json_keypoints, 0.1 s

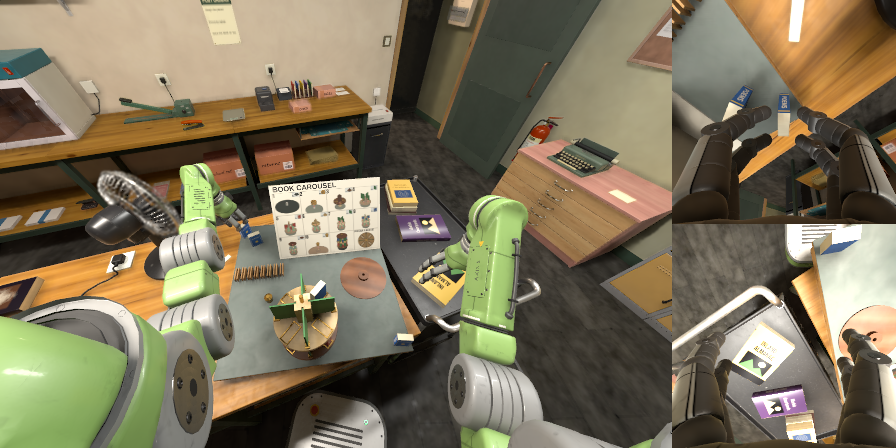R 469 -246 215, 0 0 -100, 0 100 0, 126, tips 18 -74 147, 18 74 147, -18 74 147, -18 -74 147. L 625 502 135, 18 -7 -98, 34 94 0, 28, tips 19 22 147, 18 -22 147, -18 -22 146, -18 22 147. Base. Head 10 48. Camera 112 15 789, 66 12 -75, 17 -98 0
{"right": {"points": [469.1, -246.2, 335.1, 468.9, -319.3, 215.1, 468.9, -173.2, 215.1], "thumb": [18.4, -73.8, 146.7], "index": [18.4, 73.7, 146.7], "middle": [-18.4, 73.7, 146.7], "ring": [-18.4, -73.7, 146.7]}, "left": {"points": [603.4, 509.5, 252.4, 632.7, 524.3, 134.5, 616.6, 479.1, 134.6], "thumb": [18.5, 21.8, 146.8], "index": [18.4, -22.2, 146.9], "middle": [-18.4, -22.0, 146.3], "ring": [-18.4, 21.8, 146.6]}, "base": [0.0, 0.0, 0.000], "head": [0.174, 0.839]}

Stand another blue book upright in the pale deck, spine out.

{"right": {"points": [469.1, -246.4, 335.1, 468.9, -319.3, 215.0, 468.9, -173.2, 215.2]}, "left": {"points": [602.9, 509.2, 241.0, 632.1, 523.8, 123.1, 616.1, 478.9, 123.2], "index": [18.4, -22.3, 146.9], "middle": [-18.4, -22.1, 146.3], "ring": [-18.4, 21.9, 146.5]}, "base": [0.0, -0.3, 0.000]}
